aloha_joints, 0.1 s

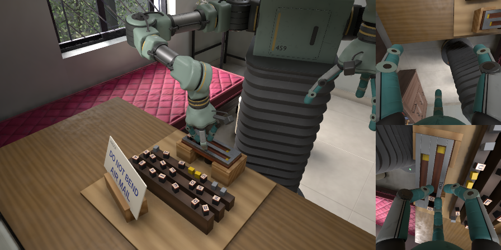R joints 89 49 -101 110 -113 94 -105, 428 -228 130, -15 10 -98, 71 -69 -18, 25, tips 0 -19 147, 18 10 147, -18 10 146. L joints 115 29 -97 102 -103 111 -54, 462 110 345, 0 0 -100, 0 -100 0, 142, tips 0 82 147, 71 -41 147, -71 -41 147. Torso joints 404. Base. Camera 1075 -83 659, -78 -24 -58, -30 95 0
[2.009, 0.503, -1.691, 1.779, -1.806, 1.932, -0.939, 1.00, 0.000, 0.082, 0.147, 0.071, -0.041, 0.147, -0.071, -0.041, 0.147, 1.552, 0.863, -1.756, 1.918, -1.964, 1.643, -1.837, 0.17, 0.000, -0.019, 0.147, 0.018, 0.010, 0.147, -0.018, 0.010, 0.146, 0.404, 0.000, 0.000, 0.000]

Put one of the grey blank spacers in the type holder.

[2.008, 0.503, -1.691, 1.778, -1.806, 1.932, -0.940, 1.00, 0.000, 0.082, 0.147, 0.071, -0.041, 0.147, -0.071, -0.041, 0.147, 1.512, 0.709, -1.683, 1.788, -2.068, 1.643, -1.304, 0.18, 0.000, -0.019, 0.147, 0.019, 0.010, 0.146, -0.018, 0.010, 0.146, 0.404, 0.000, 0.000, 0.000]
